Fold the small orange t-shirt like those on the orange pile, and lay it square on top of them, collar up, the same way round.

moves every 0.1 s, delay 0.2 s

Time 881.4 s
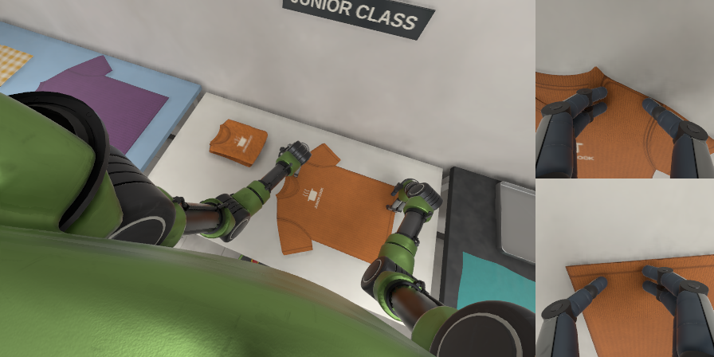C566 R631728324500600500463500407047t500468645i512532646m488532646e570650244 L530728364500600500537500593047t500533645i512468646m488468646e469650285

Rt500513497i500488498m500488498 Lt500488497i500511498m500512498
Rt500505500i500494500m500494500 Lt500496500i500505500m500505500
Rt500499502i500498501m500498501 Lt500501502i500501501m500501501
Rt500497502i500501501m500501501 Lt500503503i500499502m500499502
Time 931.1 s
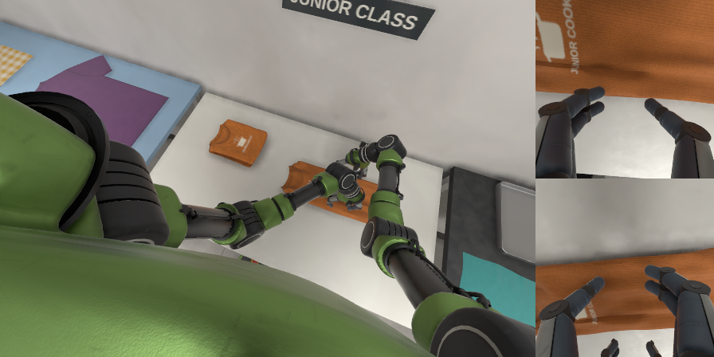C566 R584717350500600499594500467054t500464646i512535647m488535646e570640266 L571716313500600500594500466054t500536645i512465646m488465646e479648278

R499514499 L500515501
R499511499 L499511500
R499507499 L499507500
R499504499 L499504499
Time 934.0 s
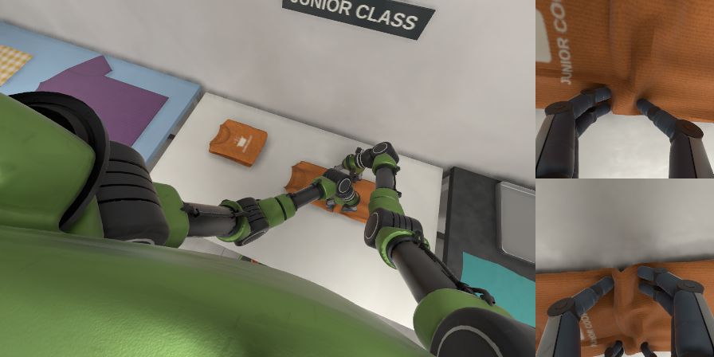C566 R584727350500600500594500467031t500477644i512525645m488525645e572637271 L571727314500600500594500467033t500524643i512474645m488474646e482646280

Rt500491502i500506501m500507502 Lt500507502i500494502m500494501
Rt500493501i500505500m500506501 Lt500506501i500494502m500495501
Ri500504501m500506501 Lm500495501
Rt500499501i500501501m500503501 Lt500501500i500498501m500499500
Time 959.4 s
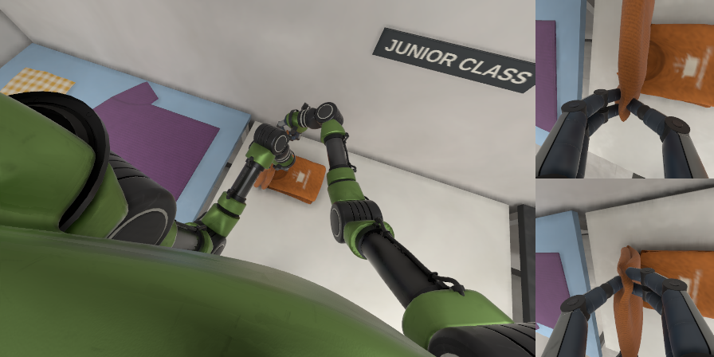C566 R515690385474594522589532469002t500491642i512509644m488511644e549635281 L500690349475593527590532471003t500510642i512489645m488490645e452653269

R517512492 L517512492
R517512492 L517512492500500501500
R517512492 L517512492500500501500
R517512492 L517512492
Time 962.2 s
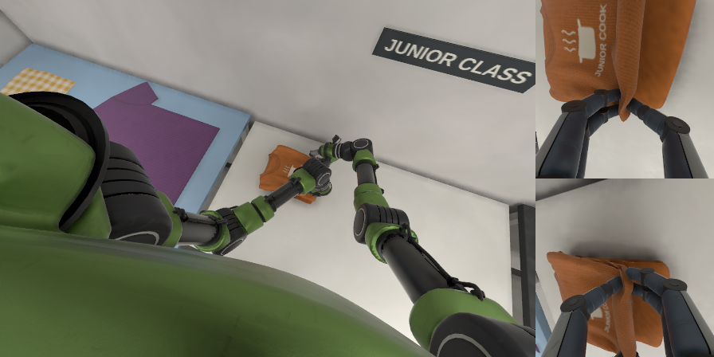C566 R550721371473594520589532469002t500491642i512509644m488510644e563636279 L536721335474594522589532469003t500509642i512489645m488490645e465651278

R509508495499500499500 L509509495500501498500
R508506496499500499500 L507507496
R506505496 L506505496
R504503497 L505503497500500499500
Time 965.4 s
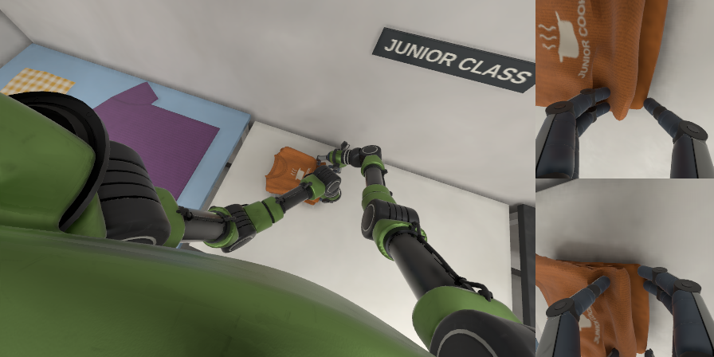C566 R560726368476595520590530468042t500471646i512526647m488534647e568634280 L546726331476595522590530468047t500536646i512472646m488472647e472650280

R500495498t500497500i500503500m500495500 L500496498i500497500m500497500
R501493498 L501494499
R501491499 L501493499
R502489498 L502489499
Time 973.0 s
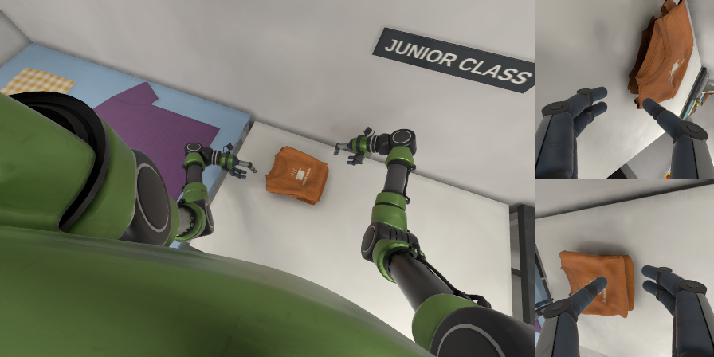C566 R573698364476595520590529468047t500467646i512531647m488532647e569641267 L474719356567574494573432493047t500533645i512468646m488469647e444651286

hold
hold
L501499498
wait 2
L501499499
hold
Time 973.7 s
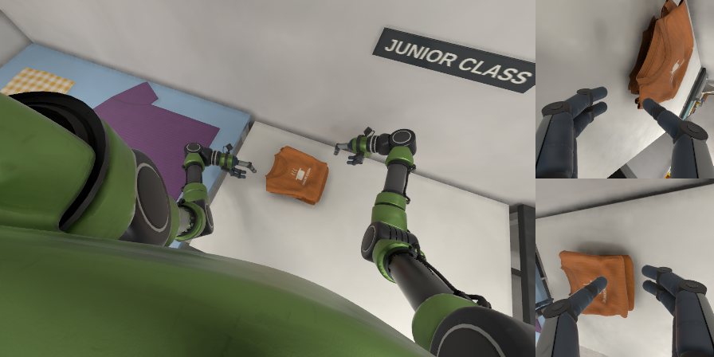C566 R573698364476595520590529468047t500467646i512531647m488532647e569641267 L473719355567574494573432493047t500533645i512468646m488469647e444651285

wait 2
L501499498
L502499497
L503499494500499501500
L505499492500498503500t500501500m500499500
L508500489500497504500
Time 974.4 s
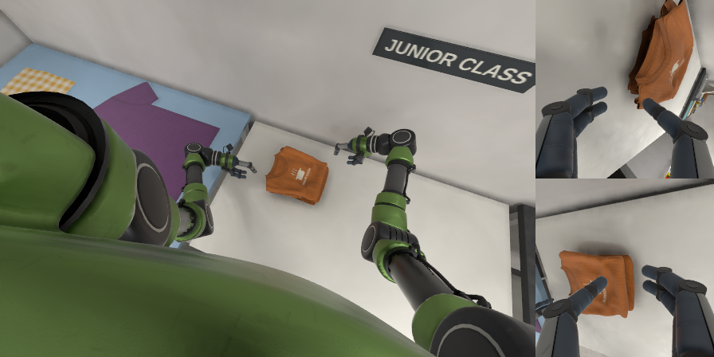C566 R573698364476595520590529468047t500467646i512531647m488532647e569641267 L474719355567574494573432493047t500533645i512468646m488469647e444651285

L510500486501496505500i500499500
L513500484501495506500
L514500482501494506500m500499500
L516500481500493506500i500499500
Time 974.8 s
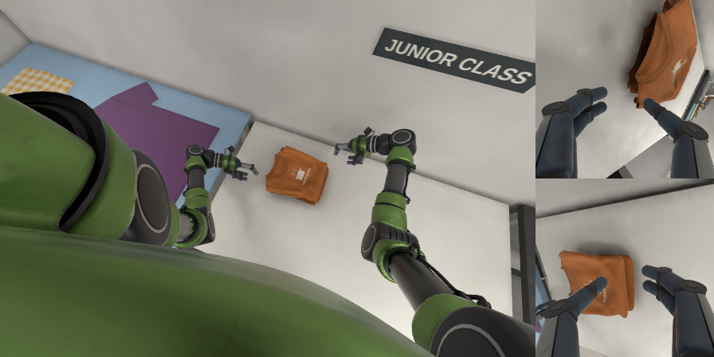C566 R573698364476595520590529468047t500467646i512531647m488532647e569641267 L476719353565576496576435495048t500533645i512468646m488468647e446652279

L516500481500492505500t500501500
L517500482500492504500
L517500483500491503500i500499500m500499500
L517501483500490502500
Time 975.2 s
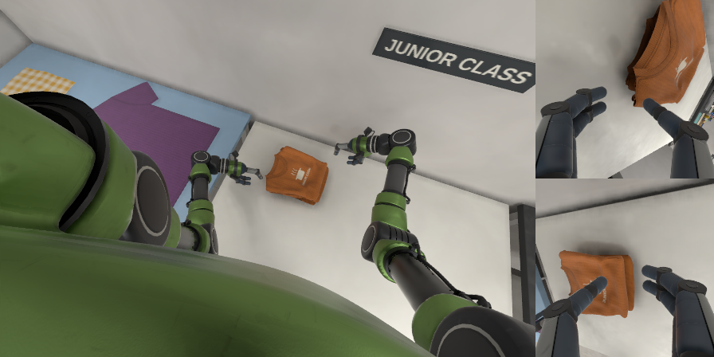C566 R573698364476595520590530468047t500467646i512531647m488532647e569641267 L481720347559580500580441501049t500534645i512467646m488467647e449653268

L516502482500489501500t500501500i500499500m500499500
L516503483500489501500i500499500m500499500
L517504483500488500500
L518504486501487500500
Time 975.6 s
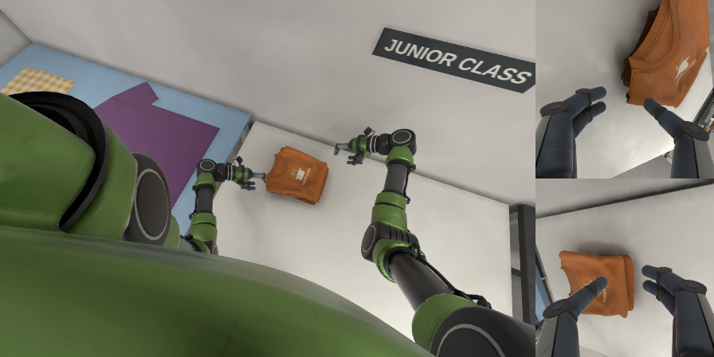C566 R573698364476595520590530468047t500467646i512531647m488532647e569641268 L486720343556582506582443509050t500534645i512467646m488467647e450653257

L518504487501485500500
L518504489501483499500
L518503490501481497500
L518503490502479495500
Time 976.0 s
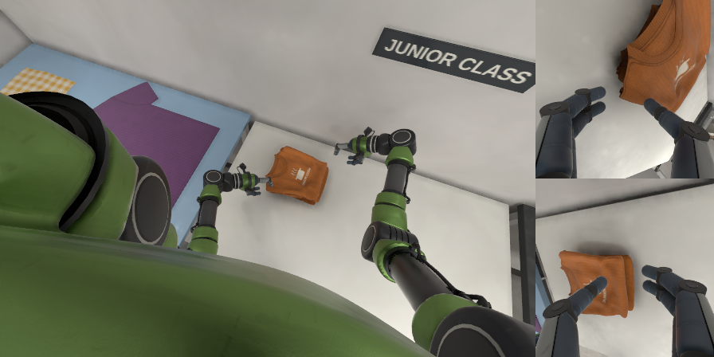C566 R573698364476595520590530468047t500467646i512531647m488532647e569641268 L492722338554583514580444521051t500535645i512466646m488466647e450652247

L517502490504478493500
L515501491505479492500
L513501493506481491500
L510501494506484492500
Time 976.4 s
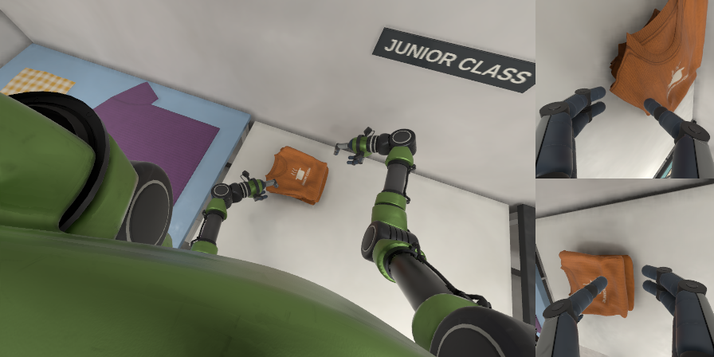C566 R573698364476595520590530468047t500467646i512531647m488532647e569641268 L498723336553580527571440536051t500535645i512466646m488466647e445649238

L507501495505487493500
L505501497504491494500
L503500498503494496500
L501500498502496497500
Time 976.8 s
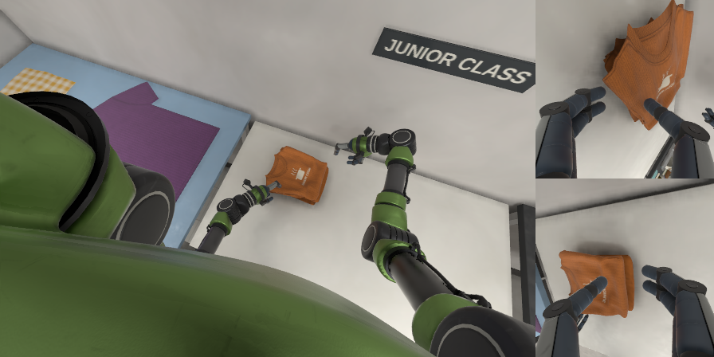C566 R573698364476595520590530468047t500467646i512531647m488532647e569641268 L502723335554573542558432545051t500535645i512466646m488466647e438647234

hold
hold
hold
hold
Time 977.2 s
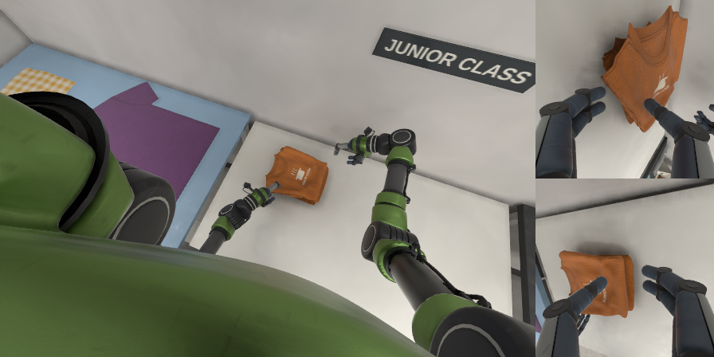C566 R573698364476595520590530468047t500467646i512531647m488532647e569641268 L503723334554570547553428546051t500535645i512466646m488466647e436647234

hold
L501500500
L501501500500499500500
L502502501501498500500
L503502502501497499500
L504502504501497499500
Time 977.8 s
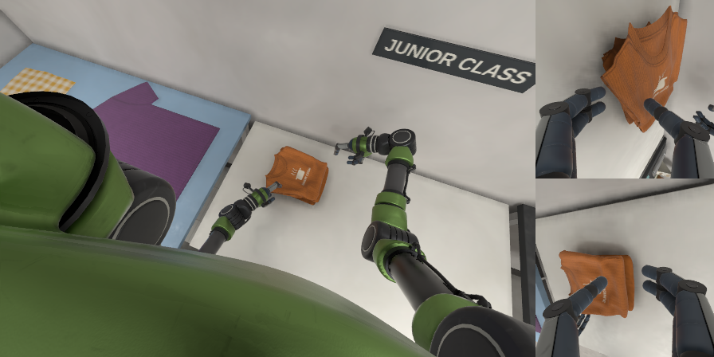C566 R573698364476595520590530468047t500467646i512531647m488532647e569641268 L503723334554570548552428546051t500535645i512466646m488466647e436647235

L504501505501496498500
L505501507502496498500
L505500509502496498500
L505500511502497499500
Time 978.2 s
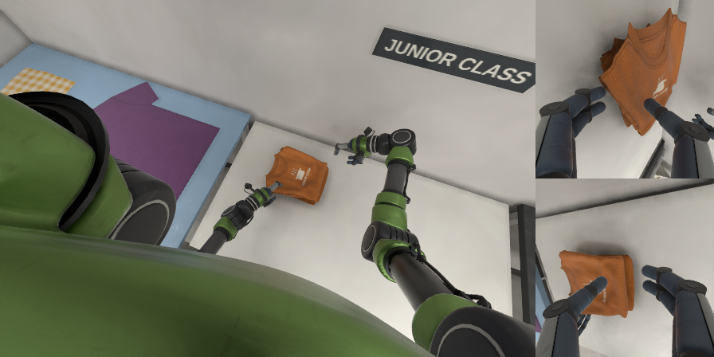C566 R573698364476595520590530468047t500467646i512531647m488532647e569641268 L504724336553569550550427547051t500535645i512466646m488466647e435648237

L504499512502497499500
L504499512501497499500
L505498512501497499500
L505498512501498499500
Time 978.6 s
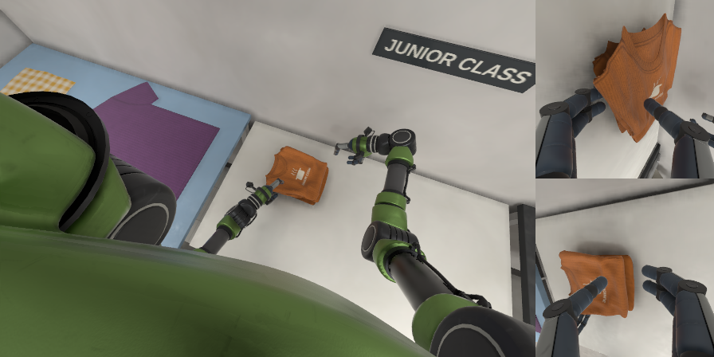C566 R573698364476595520590530468047t500467646i512531647m488532647e569641268 L506724339552567553547425547051t500535645i512466646m488466647e435649240

L505498512
L505498512501499499500
L506498512501499499500
L506499511501499499500
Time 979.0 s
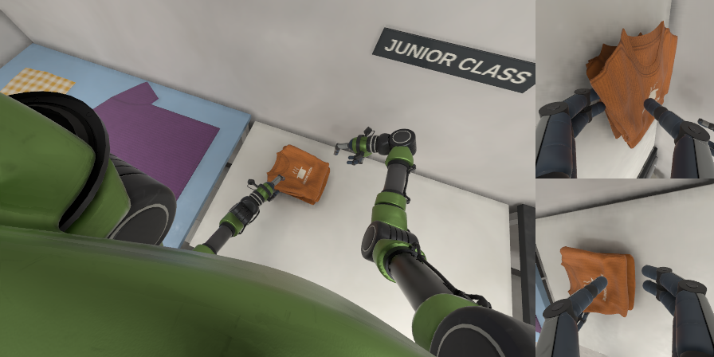C566 R573698364476595520590530468047t500467646i512531647m488532647e569641268 L507724343551566555545425548052t500535645i512465646m488466647e436650243

L506498511501499499500
L505498511
L505498510
L504498509
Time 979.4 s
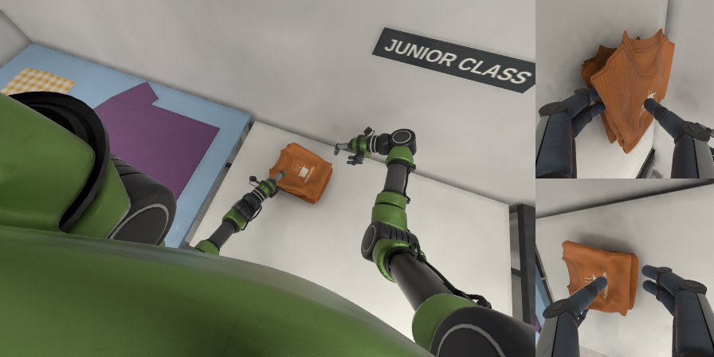C566 R573698364476595520590530468047t500467646i512531647m488532647e569641268 L509723347551565556544424548052t500535645i512465646m488466647e438651246

L503498507
L502498505
L501499503
Li500501501
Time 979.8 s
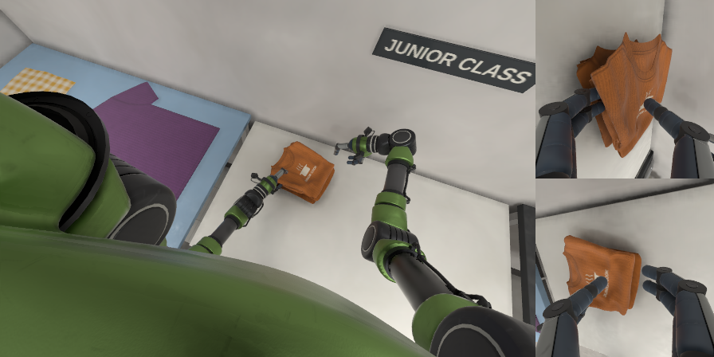C566 R573698364476595520590530468047t500467646i512531647m488532647e569641268 L510723350551564557543423548052t500535645i512465646m488466647e439651248

hold
hold
hold
Li500501500
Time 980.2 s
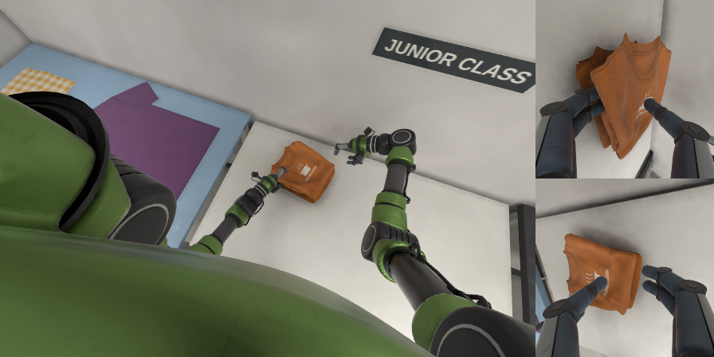C566 R573698364476595520590530468047t500467646i512531647m488532647e569641268 L511723351551564557543423548052t500535645i512466647m488466647e439651249

hold
R499500499 Li500501499
R497501499500501499500i500501500
R494503499499501498500
R490505499498502497500t500499500m500501500
R485508499497503496500i500501500
R481511499496504495500
R478513499496505494500t500498500i500501500
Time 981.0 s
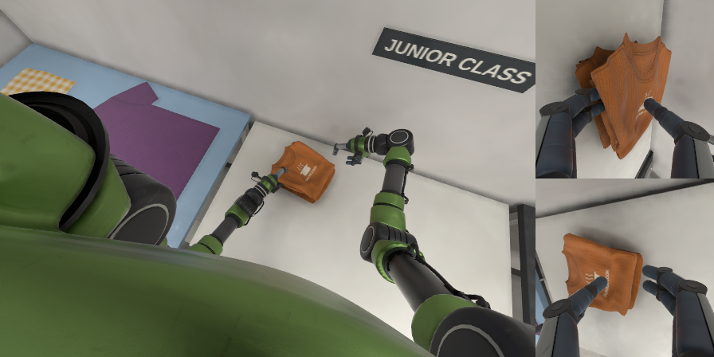C566 R571699364478596519590528467048t500467646i512532647m488532647e568642267 L511723351551564557543423548051t500535645i512466646m488466647e439651249

R477515499496505493500t500499500
R477516498496505493500t500498500i500502500m500501500
R478518497495505493500
R478518497495505494500m500502500 Li500499500
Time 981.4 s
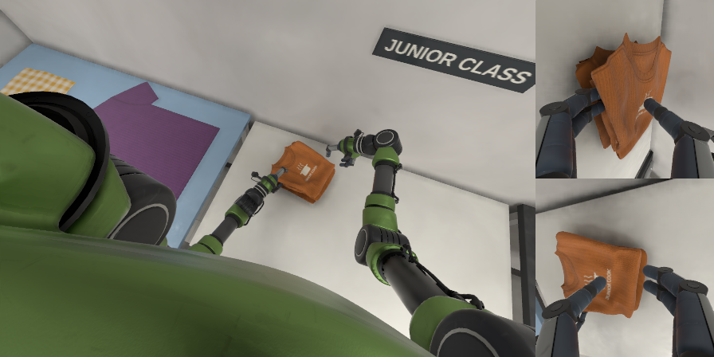C566 R565703364484598516590521461050t500466646i512533647m488533647e564643266 L511723351551564557543423548051t500535645i512466646m488466647e440651249

R479519497495505494500
R480520497495505494500t500499500i500501500
R481521497495506494500m500501500
R481521496495506495500t500499500i500502500m500501500
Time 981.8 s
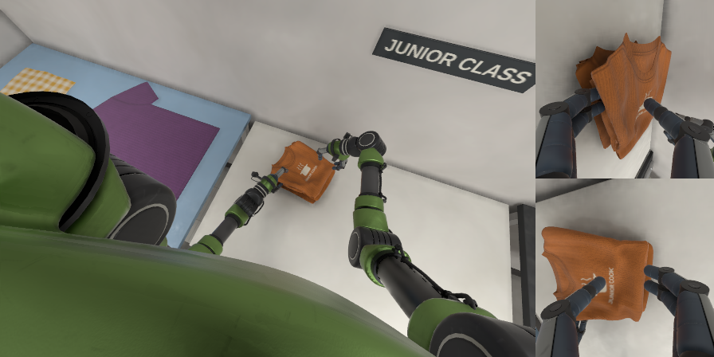C566 R559709363492599511589512455052t500465646i512534647m488534647e560644266 L511723351551564557543423548052t500535645i512466646m488466647e440651249

R482522496495506495500i500501500
R485523496496504496500
R488523496
R492521497499502499500
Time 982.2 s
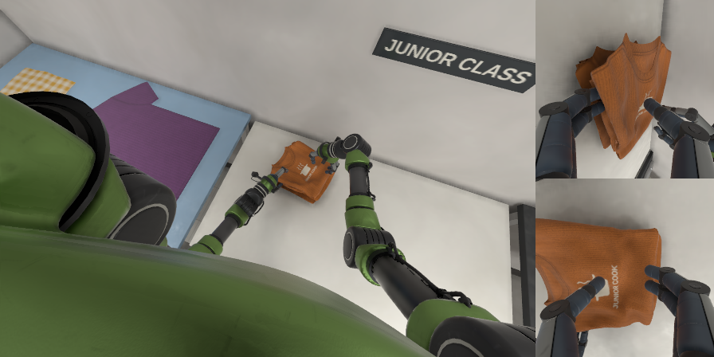C566 R553716362499600505586504449054t500464646i512535647m488535647e557644267 L511723351551564557543423548052t500535645i512466646m488466647e440651249

R495518497
R497514497
R498510498
R499507498
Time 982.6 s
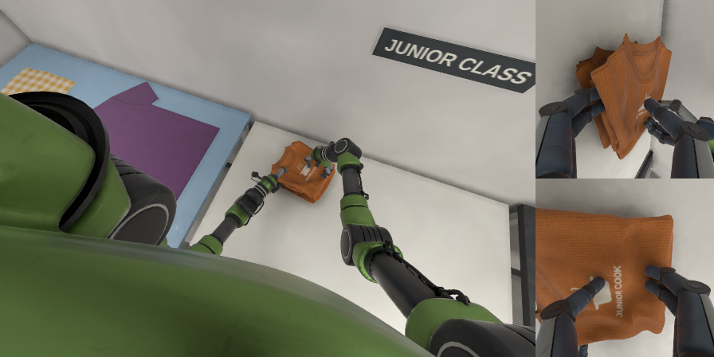C566 R550723362501600503585500447054t500464646i512535647m488535647e556643268 L511723351551564557543423548052t500535645i512466646m488466647e440651249

R499505499
R500505499t500499500
R500505499
R500505498t500498500
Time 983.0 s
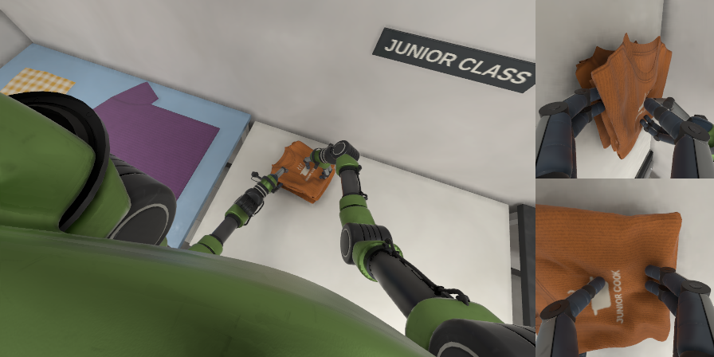C566 R549726362501600503585501447054t500464646i512535647m488535647e556642269 L511723351551564557543423548052t500535645i512466646m488466647e440651249

R500505498
hold
Rt500498500
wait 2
Rt500497500 L500499500
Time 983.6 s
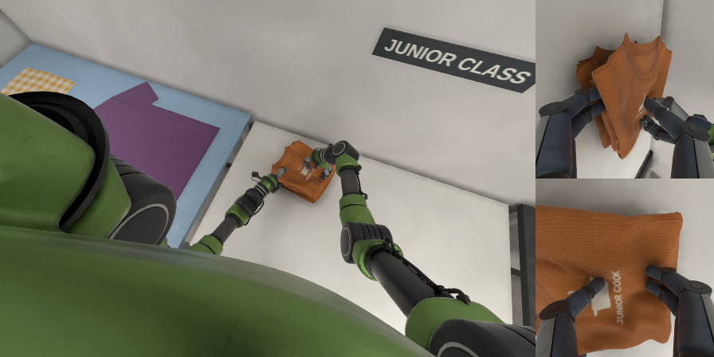C566 R549726362501600503584500446054t500464645i512536646m488535647e556642270 L511723352551564557543423548052t500535645i512466646m488466647e440651250

L501499501
Rm500501500 L501499502
Rt500497501 L502499504
L503499506
L504498507i500501500
L504498509
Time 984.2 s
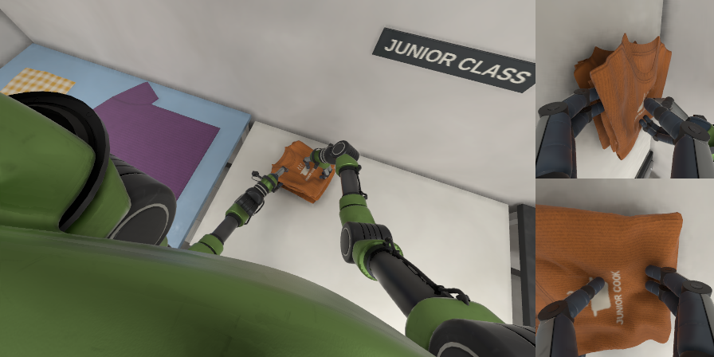C566 R549726362502600503584500446055t500464645i512536646m488535647e556642270 L511722353551564557543423548052t500535645i512465646m488466647e440652250

Ri500500501 L505498509
L505498510501500499500i500503501
L505499509i500503501
L504499509
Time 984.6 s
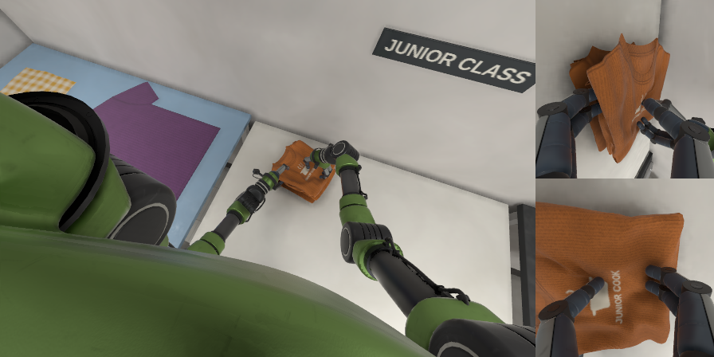C566 R550726362501600503584501446055t500463645i512536646m488535647e556642270 L512722355551564557543424548052t500535645i512465646m488466647e441652252

L504499508
L504498508
L504499508
L504499507i500499500
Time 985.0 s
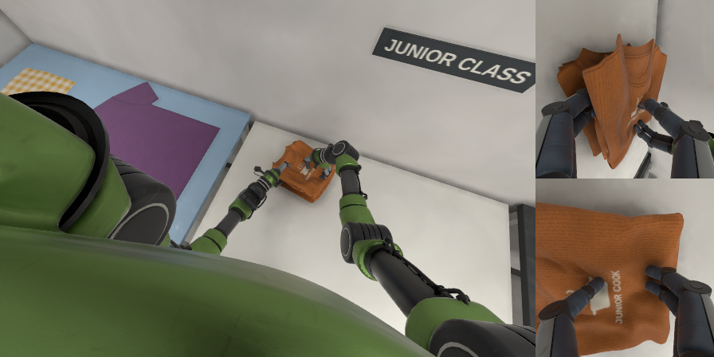C566 R549726362501600503584501446055t500463645i512536646m488535647e556642270 L514721358552564557543423547051t500535645i512467647m488466647e442652254

Rt500498501 L503499506
Ri500499501 L502499504
L501499503i500499500
hold
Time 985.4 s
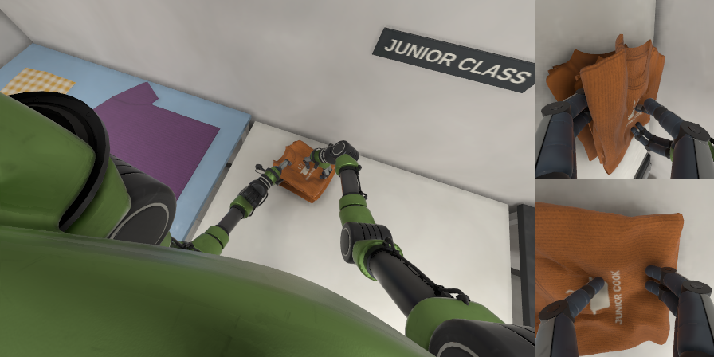C566 R549726362501600503584501446055t500463646i512536646m488535647e556642270 L515721360552564557543423547051t500535645i512467647m488466647e444653256

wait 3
Rt500498500
Li500499499
L500500500
hold
hold
L500500501
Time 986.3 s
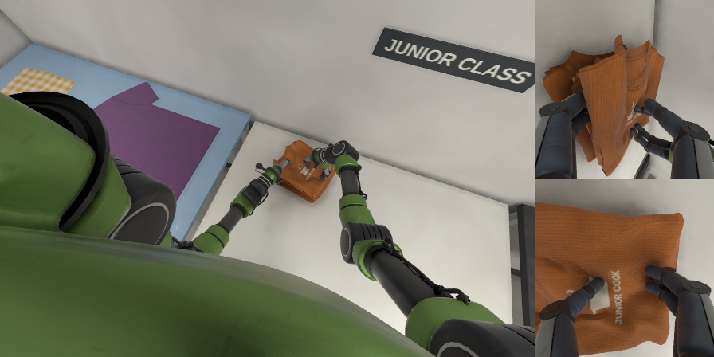C566 R549726362501600503584501446055t500463646i512536647m488535647e556642270 L515721361552564557543423547052t500535645i512466646m488466647e444653257

L499499501i500500501
L497499502500501500500
L495498502500502501500
Ri500499500 L492498503500503501500
L490498504500504501500
L487498506499505500500
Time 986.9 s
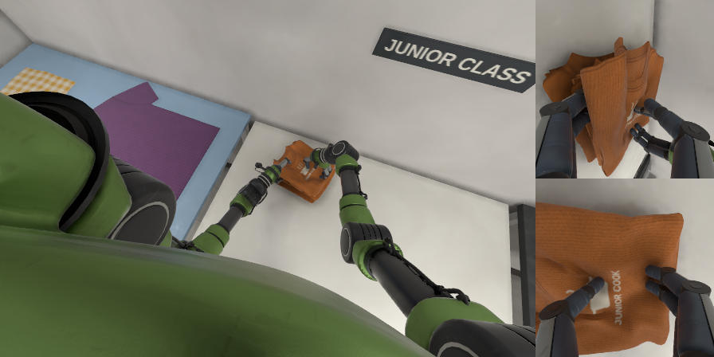C566 R549726362502600503584500446055t500463646i512536647m488535647e556642270 L514721362552564557543423547052t500535645i512466647m488466647e444653257

L485499506499507500500
L484499506499508501500
L483500505499508501500
L483500505499508501500
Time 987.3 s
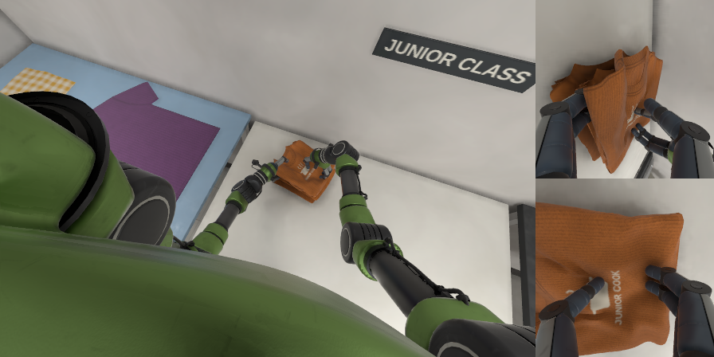C566 R549726362501600503584501446055t500463646i512536646m488535647e556642270 L511720363555564554546423545052t500535645i512466647m488466647e446653257

Rm500502500 L483500505499508501500
Ri500499501 L483500505500508501500
L483500505499508501500
L483500504499508501500
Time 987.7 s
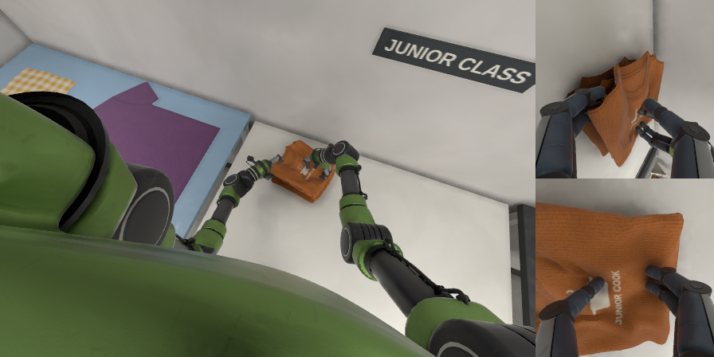C566 R549726362501600503584501446055t500463646i512536646m488536647e556642270 L505720365559565548550424541052t500535645i512466647m488466647e448653258

Rm500501500 L483500504499507502500
L483500503499507502500
L482500502499507502500
L482499502499506502500
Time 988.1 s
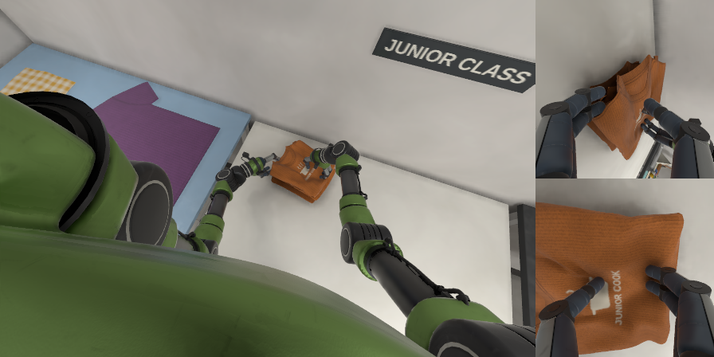C566 R549726362501600503584501446055t500463645i512536647m488536646e556642270 L500720366562566542555425537052t500535645i512466647m488466647e449653262

L482499501498505503500
L483499501498503503500
L484498500498502504500
L486496500497501504500
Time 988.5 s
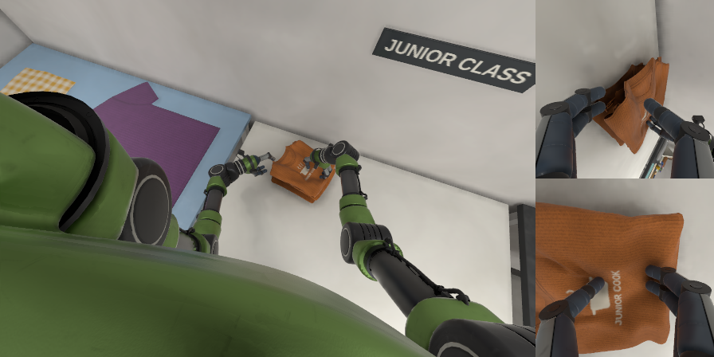C566 R549726362501600503584501446055t500463645i512536647m488536646e556642270 L494720367563568537559427534052t500535645i512466647m488466647e449653265

L488494500497501505500
L491494499497500505500
L494494499498500505500
L496495499
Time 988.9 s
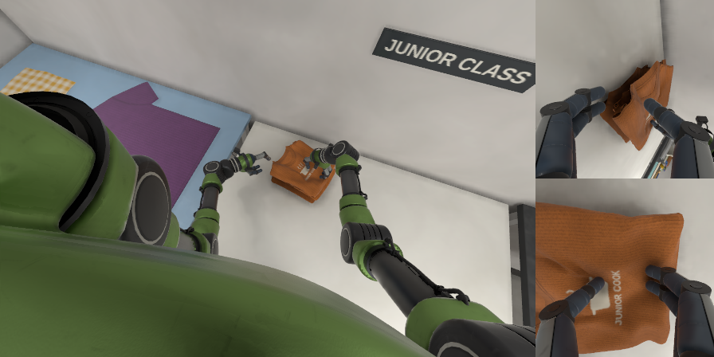C566 R549726362501600503584500446055t500463645i512536647m488536646e556642270 L489720367561572534562430535052t500535645i512466647m488466647e449653265

Rm500501500 L497497499499500502500
Rm500500501
hold
L500499500
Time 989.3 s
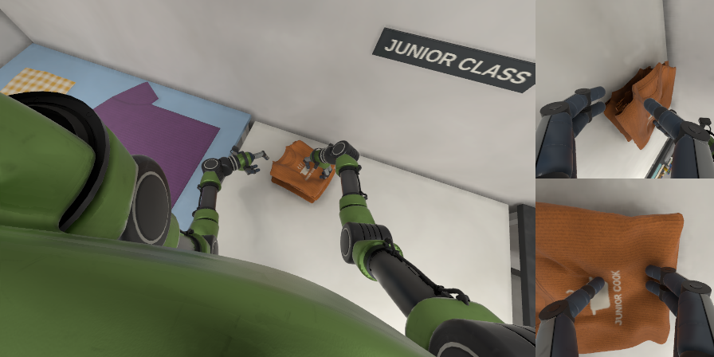C566 R549726362501600503584500446055t500463645i512536647m488536646e556642270 L487718367558575533565434536052t500535645i512466647m488466647e450653263

hold
Rm500500499
hold
L501499499500500501500t500501501i500499500m500499500
L501497500
L502494500499500502500t500502500i500498500m500497500
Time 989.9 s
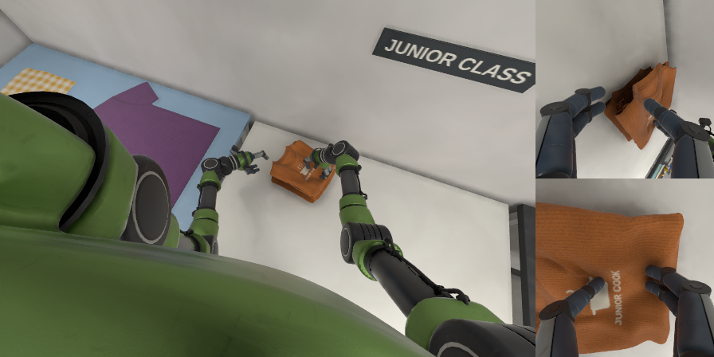C566 R549726362502600503584500446055t500463645i512536647m488535646e556642270 L487718367558575532566434537052t500535645i512466647m488466647e450653263

L503489502498500503500m500498500
Ri500498500 L505484503497499505500t500504500i500496500m500495500
L508479505496499507500t500504500
Rm500501501 L510476506495499509500t500506500i500494500m500494500
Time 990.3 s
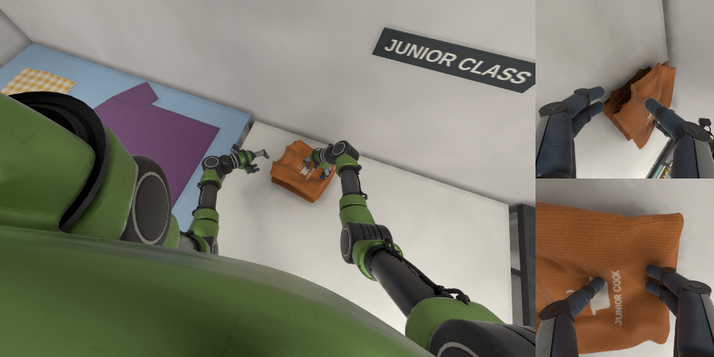C566 R549726362502600503584500446055t500463645i512536647m488535646e556642270 L488716367556577531567436537055t500537645i512464647m488464647e450653263

L512474508494499510500
L513474509494498511500t500507500i500493500m500494500
L515475510494498511500t500505500m500495500
Ri500499501 L516476510494498511500t500507500i500493500m500493500
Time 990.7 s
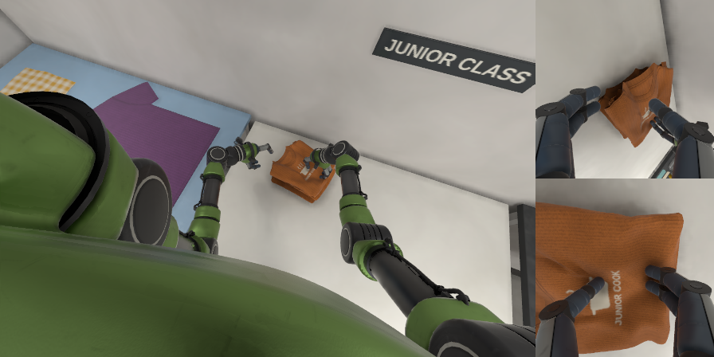C566 R549726362501600503584501446055t500463645i512535646m488536647e556642270 L491709369547584527573445542066t500542646i512459647m488459647e449653262

L517477510493498512500
L518478511492498512500t500507500i500493500m500493500
L520479512492497513500
L522480512492497513500t500507500i500492500m500492500
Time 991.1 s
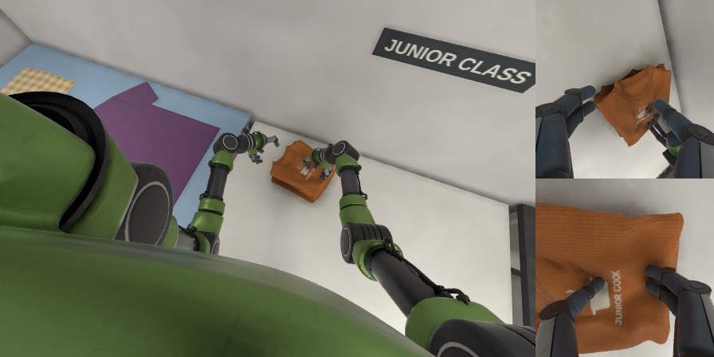C566 R549726362501600503584501446055t500463645i512536647m488536647e556642270 L495701372536591522578458547080t500549646i512452647m488452647e449653266

L523481513492497513500
L524482513492497513500t500507500i500492500m500492500
L524484514492497513500m500495500
L523486513492498512500t500506500i500494500m500495500
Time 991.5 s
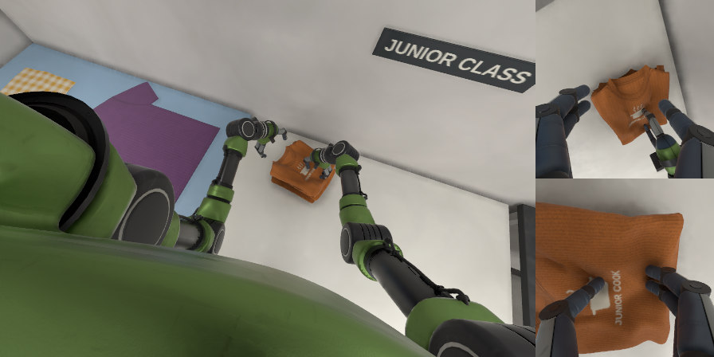C566 R549726362502600503584500446055t500463645i512536647m488536647e556642270 L502695376522597514581474552095t500556646i512444647m488444647e452653275

L520488511493498511500
L516491508494498509500t500503500m500497500
L512494506496499506500
L507496504498499504500
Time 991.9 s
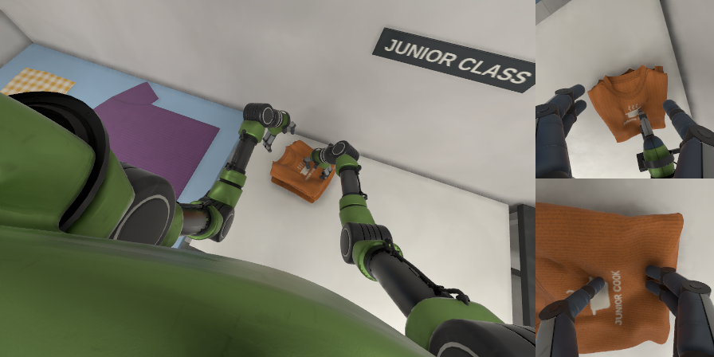C566 R549726362502600503584500446055t500463645i512536647m488536647e556642269 L509691380508599506582490556107t500563646i512438647m488439647e457651287

L504498502499500502500
hold
Rm500500499
hold
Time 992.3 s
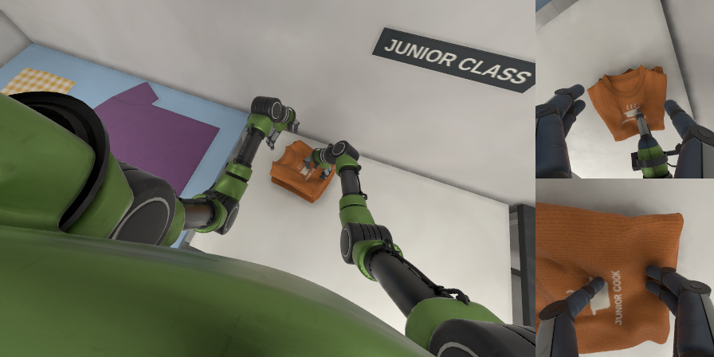C566 R549726362501600503584500446055t500463645i512536647m488536647e556642269 L511690382504600503582495557109t500564646i512438647m488438647e460649291

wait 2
Re500503501 L500503499e500503500
R499504498e500508499 L500507499e500508500
Rm500500501e500514497 L500512499e500513500
Ri500499500e500519496 L500516500e500517501
Re500523495 L500520500e500521501
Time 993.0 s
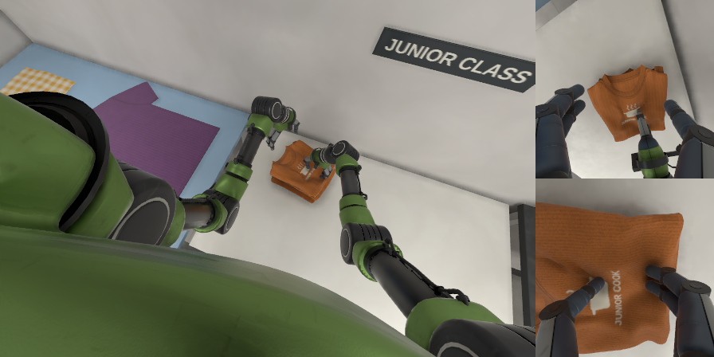C566 R549726362501600503584501446055t500463645i512536647m488536646e556643269 L511691381504600503582495557109t500564646i512438647m488438647e460650292

Re500527495 L500523500e500524501
Re500529495 L500525500e500526501
R500504498499499500500e500529496 L500526500e500527501
Re500528497 L500526499e500527501
